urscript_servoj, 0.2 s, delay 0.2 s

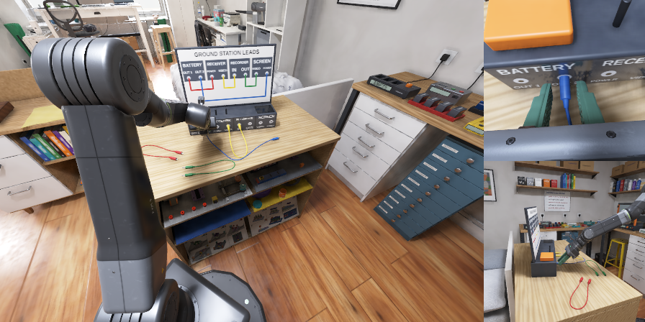R joints 59 39 79 16 19 -21, 375 -596 50, 44 -54 -72, -77 -64 1, 29. Torso joints 356. Base. Head -60 45. Camera -129 -73 540, 35 -61 -71, -87 -50 0
servoj([1.0213, 0.6817, 1.3790, 0.2840, 0.3318, -0.3739])
rq_move(189)
set_torso([0.356])
set_base([0.000, 0.000, 0.0000])
set_head([-1.0457, 0.7840])

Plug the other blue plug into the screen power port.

servoj([1.0170, 0.6491, 1.4047, 0.2247, 0.3314, -0.2957])
rq_move(177)
set_base([0.000, 0.000, 0.0001])
